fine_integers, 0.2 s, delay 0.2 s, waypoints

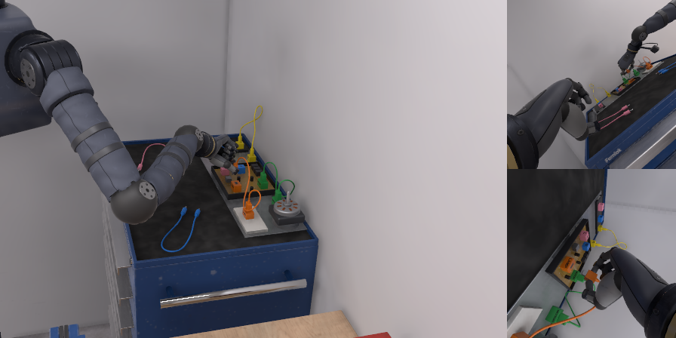R 544 -321 88, 64 -49 -59, 56 82 -7, 7, tips 19 31 107, 18 61 108, 6 45 62, -10 43 55, -22 42 51. L 367 114 123, 50 -55 -67, -45 50 -74, 8, tips 17 -30 106, 18 -64 108, 6 -43 74, -10 -40 66, -21 -39 60. Base. Camera -522 -1375 841, 65 61 -45, 70 -71 6
54449,-32138,8791,6213,21409,-4087,706,1950,3115,10672,1788,6099,10812,645,4543,6216,-990,4339,5522,-2189,4186,5074,36694,11431,12256,-9398,24545,-10895,848,1727,-3017,10644,1756,-6418,10779,612,-4310,7396,-981,-4022,6597,-2133,-3884,5958,0,0,0

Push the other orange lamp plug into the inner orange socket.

56302,-31509,7486,3706,19681,-3648,0,1948,4116,10076,1990,4998,10213,647,4447,6298,-993,4313,5528,-2189,4186,4974,36716,11477,12230,-9400,24548,-10892,932,1706,-3021,10655,1755,-6424,10848,582,-4321,7331,-986,-4017,6602,-2109,-3887,5963,1,0,4
